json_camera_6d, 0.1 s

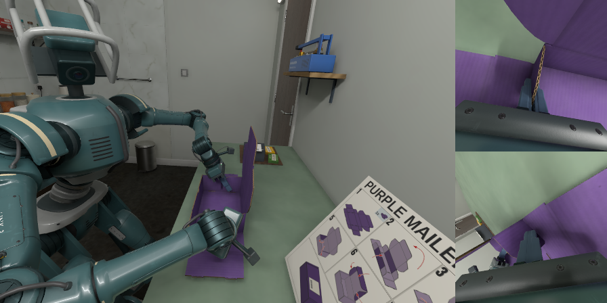R 12 236 604, 18 38 91, -42 86 -28, 0. L 5 148 859, 49 82 30, -3 36 -93, 2. Base. Camera 469, 5 -93 -36
{"right": {"position": [0.012, 0.236, 0.604], "rotation": [0.889, 0.331, -0.317, -0.422, 0.862, -0.283], "gripper": 0.000}, "left": {"position": [0.005, 0.148, 0.859], "rotation": [0.872, -0.449, -0.196, -0.027, 0.355, -0.934], "gripper": 0.002}, "base": [0.000, 0.000, 0.000]}

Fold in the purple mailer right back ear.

{"right": {"position": [0.000, 0.220, 0.639], "rotation": [0.840, 0.254, -0.480, -0.424, 0.858, -0.289], "gripper": 0.000}, "left": {"position": [0.004, 0.156, 0.863], "rotation": [0.864, -0.462, -0.198, -0.023, 0.358, -0.934], "gripper": 0.001}, "base": [0.000, 0.000, 0.000]}
